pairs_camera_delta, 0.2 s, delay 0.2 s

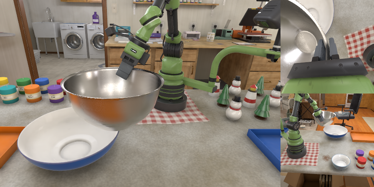R -55 -66 603, -47 82 33, 11 -31 94, 15. Camera 426, 2 -91 -40

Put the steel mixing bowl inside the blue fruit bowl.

position x=-93 y=+20 z=+20 rotation rx=-0.6 ry=+12.4 rz=+6.4 grip=-14
